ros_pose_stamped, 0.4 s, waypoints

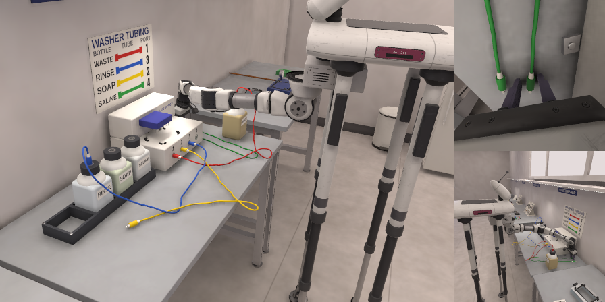R 853 -348 14, 19 -3 -98, 17 99 0, 33. Base. Camera 183 1409 823, 20 -87 -45, -97 -25 4
pose: {position: {x: 0.8534, y: -0.3478, z: 0.0137}, orientation: {x: 0.084, y: 0.992, z: -0.008, w: 0.098}}
gripper: {position: 0.0335}
base: {forward: 0.0000, left: 0.0000, turn_left: 0.000}

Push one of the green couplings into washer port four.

pose: {position: {x: 0.8534, y: -0.3478, z: 0.0127}, orientation: {x: 0.085, y: 0.991, z: -0.009, w: 0.099}}
gripper: {position: 0.0032}
base: {forward: 0.0001, left: 0.0002, turn_left: 0.000}
